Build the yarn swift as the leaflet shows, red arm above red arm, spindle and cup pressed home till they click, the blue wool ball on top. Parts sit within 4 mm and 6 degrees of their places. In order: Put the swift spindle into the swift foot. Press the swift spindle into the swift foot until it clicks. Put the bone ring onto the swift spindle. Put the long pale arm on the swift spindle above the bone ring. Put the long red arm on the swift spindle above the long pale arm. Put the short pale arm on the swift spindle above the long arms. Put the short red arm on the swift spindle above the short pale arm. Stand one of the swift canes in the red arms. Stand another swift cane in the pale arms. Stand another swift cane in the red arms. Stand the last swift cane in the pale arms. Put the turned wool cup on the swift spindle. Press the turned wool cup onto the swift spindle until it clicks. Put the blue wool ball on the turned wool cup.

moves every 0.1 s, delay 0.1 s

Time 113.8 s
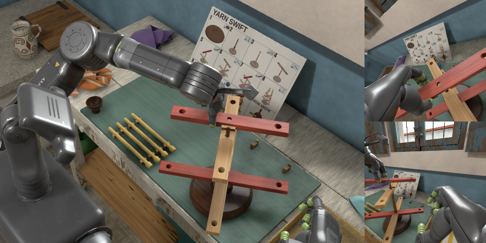C546 R560697371461571559558469575034t515513610i515580610m507543574r490540566l479539560e512686271 L523693443504600499482500402030t514476624i524431625m506431625r490457556l478459551e446650457

hold
L499505499501499499500
L499511499502499499500
L499513500502499499500
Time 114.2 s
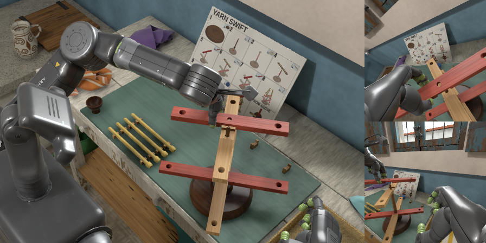C546 R560697371461571559558469575034t515513610i515580610m507543574r490540566l479539560e512686271 L523694443505600500483501402030t514476624i524431625m506431625r490457556l478459551e446651457

L499511501
L499510501
L499510501
L499511500
